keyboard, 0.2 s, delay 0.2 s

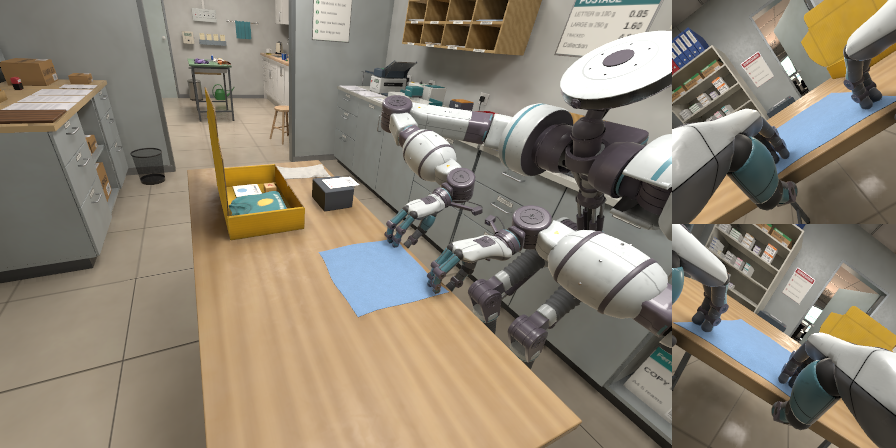R 235 518 780, -39 90 -19, -81 -44 -39, 34, tips 22 32 153, 30 84 155, 6 88 155. L 306 518 600, -40 90 -16, 84 43 33, 41, tips 22 -26 153, 30 -86 155, 6 -89 155. Base. Camera 525, 4 52 86, 100 -7 0

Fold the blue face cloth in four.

R> d3 w1 k2 j2 x17 thumb 0 9 -3 index 0 -6 -2 middle 0 -1 -2 L> d3 w1 k1 j3 x21 thumb 1 -16 -3 index 0 6 -3 middle 0 7 -1
